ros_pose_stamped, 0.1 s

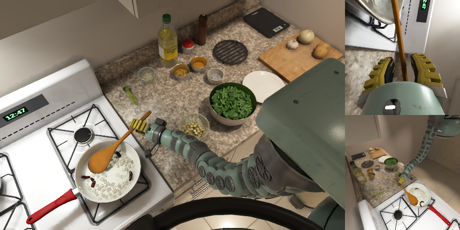R 718 101 98, 88 43 -19, 6 30 95, 36. Camera 225 259 935, 46 -30 -84, -58 -81 -2
pose: {position: {x: 0.7185, y: 0.1006, z: 0.0978}, orientation: {x: 0.326, y: 0.700, z: 0.495, w: 0.398}}
gripper: {position: 0.0360}

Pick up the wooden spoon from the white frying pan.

pose: {position: {x: 0.7183, y: 0.1005, z: 0.0976}, orientation: {x: 0.326, y: 0.700, z: 0.495, w: 0.398}}
gripper: {position: 0.0002}
